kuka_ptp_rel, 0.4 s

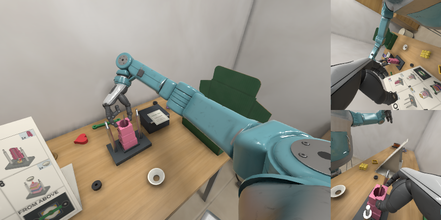R joints 87 26 -47 45 100 -112 -50, 549 -217 143, -46 4 -89, 11 99 -1, 25, tips 15 19 124, 15 74 125, 6 45 63. L joints 124 55 -71 113 116 -74 -36, 451 152 354, 46 -3 -89, 7 100 0, 54, tips 15 -12 124, 21 -81 125, 4 -82 125. Torso joints 230. Base. Head -45 37. Camera 162 -62 479, 57 -57 -60, -71 -71 0

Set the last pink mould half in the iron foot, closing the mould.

R: PTP_REL {A1 -1.51, A2 1.53, A3 1.07, A4 3.65, A5 0.35, A6 2.35, A7 4.18}
R: GRIP(9.7)
